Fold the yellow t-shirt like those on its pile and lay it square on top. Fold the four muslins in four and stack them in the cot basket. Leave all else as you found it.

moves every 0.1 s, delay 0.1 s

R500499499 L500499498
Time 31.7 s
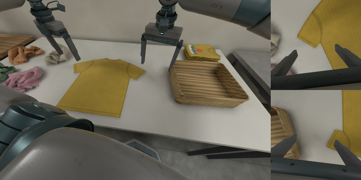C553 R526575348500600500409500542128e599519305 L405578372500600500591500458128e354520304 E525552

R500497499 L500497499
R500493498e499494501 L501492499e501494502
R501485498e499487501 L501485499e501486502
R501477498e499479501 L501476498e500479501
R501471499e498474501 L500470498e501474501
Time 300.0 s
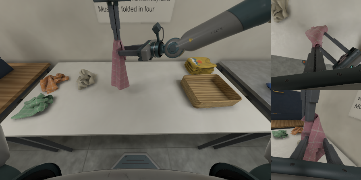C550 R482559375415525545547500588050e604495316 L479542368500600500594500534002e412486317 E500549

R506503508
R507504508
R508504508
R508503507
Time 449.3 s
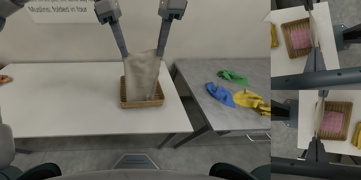C550 R525550345496600491502509600002e602483308 L489551345525597491498491400002e396509325 E500549

hold
hold
hold
hold
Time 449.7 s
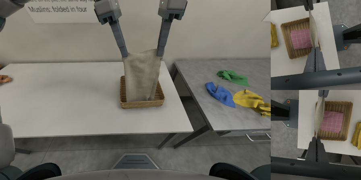C550 R525550345496600491502509600002e602483308 L489551345525597491498491400002e396509325 E500549

hold
hold
hold
hold
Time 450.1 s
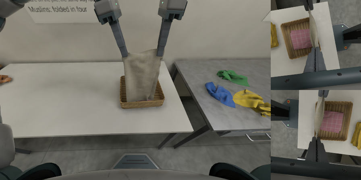C550 R525550345496600491502509600002e602483308 L489551345525597491498491400002e396509325 E500549

hold
hold
hold
hold
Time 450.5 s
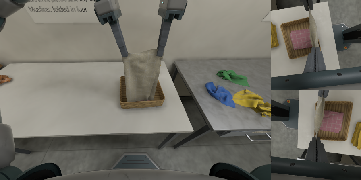C550 R525550345496600491502509600002e602483308 L489551345525597491498491400002e396509325 E500549

hold
R501498499
R500498499 L499499499
R499498499
R498498500 L500498500
R497498500
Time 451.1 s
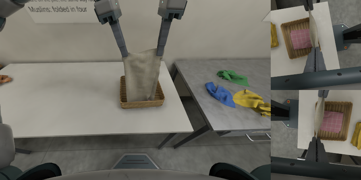C550 R525549345496600491502509600002e601483308 L489551346524597491498491400002e396509325 E500549

hold
L500499499
hold
hold
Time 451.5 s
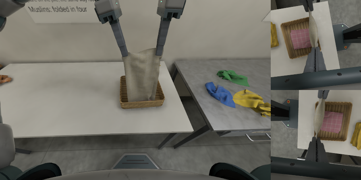C550 R524549345496600491502509600002e600483308 L489551346524597491498491400002e397509325 E500549

hold
hold
R501500499 L501499499
R502500499
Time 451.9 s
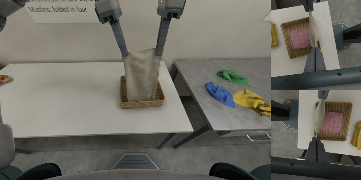C550 R524549345496600491502509600002e600483308 L490550346524597491498491400002e397509325 E500549

hold
hold
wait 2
R500501499 L500501499
R500503500 L500503500
